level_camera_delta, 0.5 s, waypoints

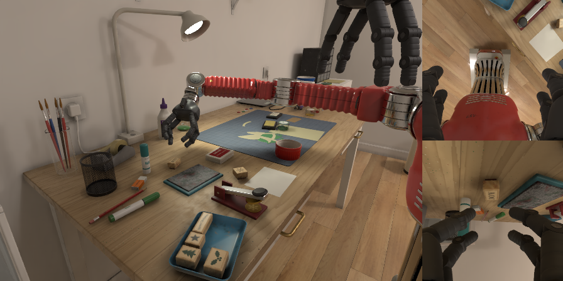R -114 298 770, -24 64 -73, 95 0 -31, 43, tips 18 -30 147, 18 30 147, -18 30 147, -18 -30 147. L 227 40 398, 0 100 0, -11 0 99, 126, tips 18 74 147, 18 -74 147, -18 -74 147, -18 74 147. Camera 384, 0 36 93, 100 1 0

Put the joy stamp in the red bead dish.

R494528486500500500499t500500500i500500500m500500500r500500500 L500500500500500500500
